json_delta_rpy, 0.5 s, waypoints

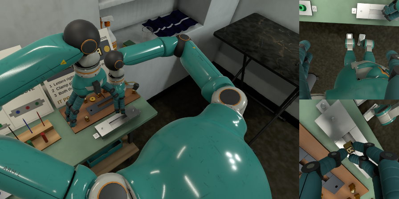R 419 -30 833, -18 2 -98, -82 56 16, 3, tips 0 -11 145, 12 14 147, -12 6 145. L 329 123 1051, 0 0 -100, 0 -100 0, 126, tips 0 75 145, 12 -74 147, -12 -74 147. Base. Camera -25 274 1540, 44 -47 -76, -64 -76 10

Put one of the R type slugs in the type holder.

{"right": {"position": {"x": -7.2, "y": 2.9, "z": -11.6}, "rotation": {"roll": 0.1, "pitch": 0.6, "yaw": 5.7}, "grip": 0.00, "thumb": {"thumb_x": 0.0, "thumb_y": 2.0, "thumb_z": 0.0}, "index": {"index_x": 0.0, "index_y": -4.1, "index_z": -1.2}, "middle": {"middle_x": 0.0, "middle_y": -0.2, "middle_z": -0.1}}, "left": {"position": {"x": 0.3, "y": -0.1, "z": 0.2}}, "base": {"forward": -0.1, "left": 0.2, "turn_left": 0.0}}
